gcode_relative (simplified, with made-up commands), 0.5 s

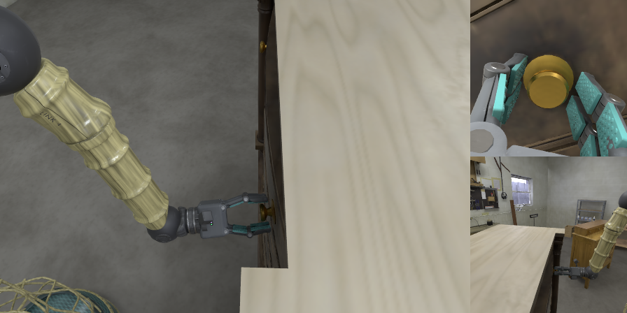R 597 -763 83, 51 -86 1, -66 -40 -64, 57. Camera 287 -892 772, 51 30 -81, 43 -90 -6

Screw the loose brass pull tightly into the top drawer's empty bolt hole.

G91 G1 X-0.7 Y0.4 Z-2.4 A-40.9 B48.1 C-19.7 S57.4
